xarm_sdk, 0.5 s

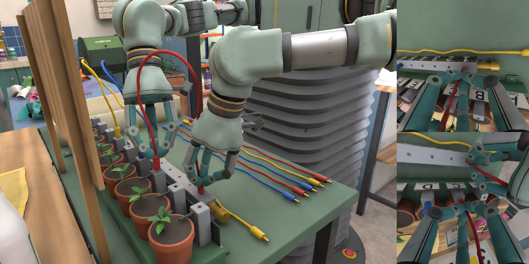R 648 136 135, 16 35 -92, 37 85 38, 0, tips 0 -4 144, 9 4 146, -9 5 146. L 574 180 68, 13 -27 -95, -39 87 -30, 2, tips 0 6 145, 8 -6 147, -10 -5 147. Base. Camera 826 552 348, -51 -77 -38, -82 57 -5
right.set_servo_cartesian([648.0, 135.6, 134.9, 157.6, 0.3, 156.5])
right.set_gripper_position(0)
right.move_thumb(0.0, -4.1, 143.8)
right.move_index(9.3, 4.2, 145.9)
right.move_middle(-8.5, 4.5, 146.1)
left.set_servo_cartesian([574.2, 179.5, 68.4, -162.5, 0.6, -155.6])
left.set_gripper_position(10)
left.move_thumb(0.0, 5.7, 145.0)
left.move_index(8.1, -5.7, 146.6)
left.move_middle(-9.7, -5.2, 146.6)
base.move(0.0, 0.0, 0.0)

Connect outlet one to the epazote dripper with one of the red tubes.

right.set_servo_cartesian([647.0, 134.1, 112.6, 160.6, 0.0, 156.4])
right.set_gripper_position(67)
right.move_thumb(0.0, 8.1, 136.1)
right.move_index(-14.8, -8.6, 128.9)
right.move_middle(15.2, -9.0, 129.1)
left.set_servo_cartesian([572.6, 182.1, 45.7, -168.0, 0.0, -155.6])
left.set_gripper_position(0)
left.move_thumb(0.0, 3.6, 144.2)
left.move_index(0.5, -0.5, 142.9)
left.move_middle(-1.6, -0.5, 142.7)
base.move(-0.1, 0.0, 0.0)
